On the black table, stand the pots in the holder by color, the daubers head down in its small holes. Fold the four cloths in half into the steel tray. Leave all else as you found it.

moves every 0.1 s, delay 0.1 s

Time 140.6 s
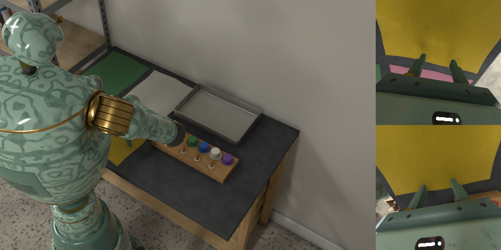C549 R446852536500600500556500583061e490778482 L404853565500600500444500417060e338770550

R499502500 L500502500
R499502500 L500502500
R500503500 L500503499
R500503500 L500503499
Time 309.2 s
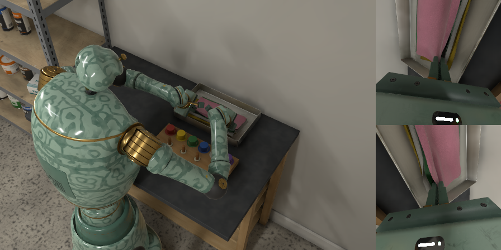C549 R552848552533582547547443567004e528820456 L511849581533582547453558433003e428804588

hold
L500500499
R499499498 L499499498
R498498497 L498498497
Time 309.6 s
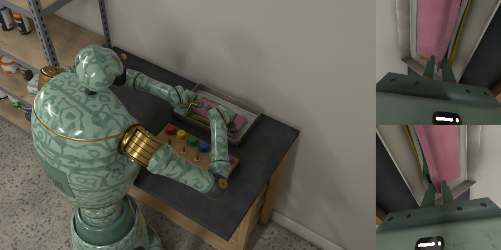C549 R552848552533582547547443567018e528820456 L510849581533582547453558433018e428804588

R497496495 L496496496e501497502
R495494493 L495494493
R494492491 L494492491
R492491490 L493491489
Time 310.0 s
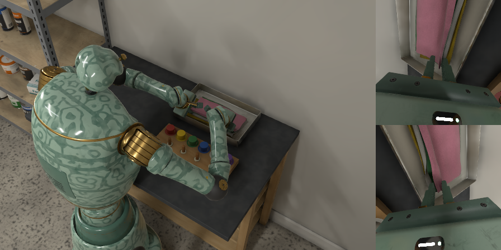C549 R550846549533582547547443567018e528819454 L509847579534582547453558433018e428804589

R492489488 L491489488
R492486488 L491486488
R493481489500500501512 L493481490501500501512
R495476493 L495476492
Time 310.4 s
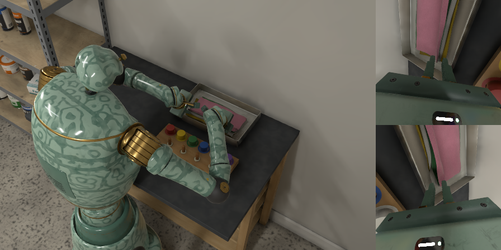C549 R547841545533582547547442567018e529817450 L505842574534582547454558433018e428803589

R498471496500500500540e507490503 L497471495500500500531
R499468499e508489508 L498468498
R499466500500500500531e510486509 L499467500500499500531
R500466500e511484510 L500466500
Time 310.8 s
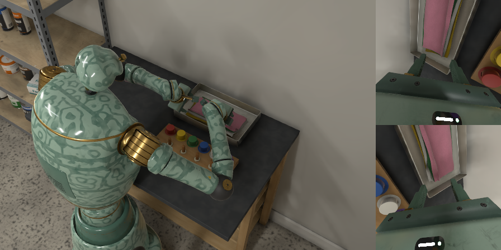C549 R546829543533582547547442567074e532813450 L504830572534582547453558433075e430799590

R500473500 L500474500500500501500
R500486500 L500487500
hold
hold
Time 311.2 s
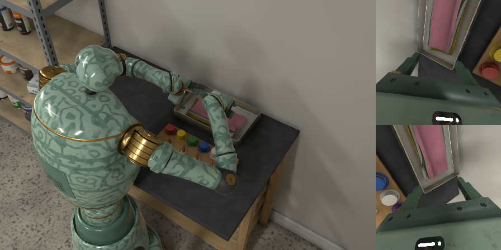C549 R546820543533582547547442567090e536807453 L505821572533582547453557433090e432792591

hold
L499499500
R499496499500500500504 L499496499500500500504
R498491498 L498491498
R497485496500500500512 L497485496500500500507
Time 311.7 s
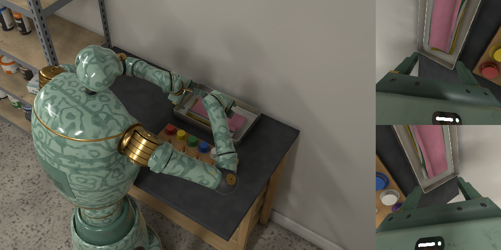C549 R546819543533582547547442567094e536807453 L504820572533582547453557433094e432792591

R497480495 L496480495
R497478495499500500505 L496478494500500500506
R496479495 L496479495e503473504
R496482496500500500503 L497482496500500500503e502474503
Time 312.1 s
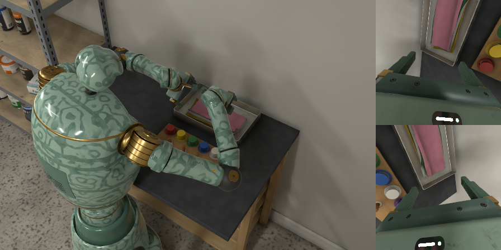C549 R545811541533582547547443567107e538802453 L503812570533582547453557433107e433785592

R497486497 L497486497e501481502
R499491498 L498491498
hold
hold
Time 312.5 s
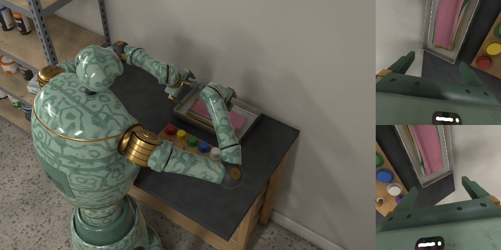C549 R544806540533582547547443567110e540798454 L502807569533582547453558433110e434777593

hold
hold
hold
hold
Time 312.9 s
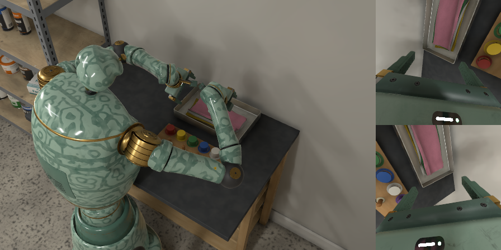C549 R544806540533582547547443567110e540798454 L502807569533582547453557433110e434777593

hold
hold
hold
hold
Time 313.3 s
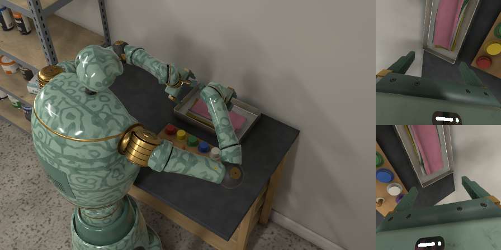C549 R544806540533582547547443567110e540798454 L502807569533582547453557433110e434777593

done
